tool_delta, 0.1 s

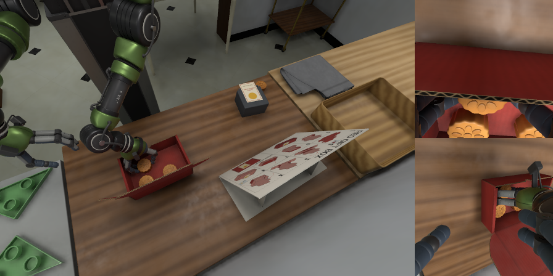R -413 524 215, 50 86 5, 74 -46 49, 77, tips 0 -48 145, 12 47 146, -12 46 147. L -228 711 252, 8 98 -16, 89 0 45, 50, tips 0 34 145, 12 -33 146, -12 -33 146. Base. Camera 736, 3 88 47, 100 -3 0

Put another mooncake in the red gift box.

R499500500500500500501t500500500i500500500m500501500 L501501502500500500504t500502500i500498499m500498499 B500500500
